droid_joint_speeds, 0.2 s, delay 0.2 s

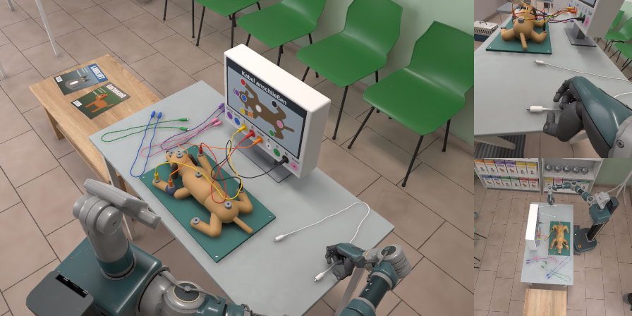R joints 64 73 -66 64 -52 88 128, 469 -414 35, -37 30 -88, 65 76 -1, 12, tips 17 28 106, 17 66 108, 6 44 74, -10 40 66, -22 39 59. Torso joints 576. Base. Camera -203 -468 1209, 58 34 -74, 51 -86 0

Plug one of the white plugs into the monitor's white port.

[-0.20, 0.20, -0.02, 0.40, 0.11, -0.26, 0.04, 0.84, 0.000, -0.009, 0.000, 0.002, 0.010, 0.001, 0.000, 0.000, 0.000, 0.000, 0.000, 0.000, 0.000, 0.000, 0.000, 0.000, 0.000, 0.000, 0.00]
